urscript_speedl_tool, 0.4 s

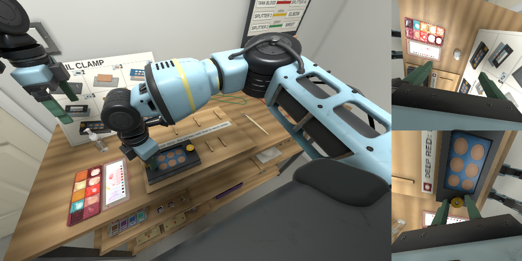R -152 375 220, 0 100 0, 77 0 -63, 38. L -367 227 312, 0 100 -1, -44 1 90, 110. Base. Head -24 46. Camera 435, 0 72 69, 100 0 0

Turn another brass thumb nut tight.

speedl(in_tool([0.000, 0.000, -0.001, 0.01, 0.00, -1.97]), a=5) # right
rq_move(167) # right
speedl(in_tool([0.000, 0.000, 0.000, 0.00, 0.00, 0.00]), a=5) # left
rq_move(0) # left
set_base([0.000, 0.000, 0.000])
set_head([0.00, 0.00])
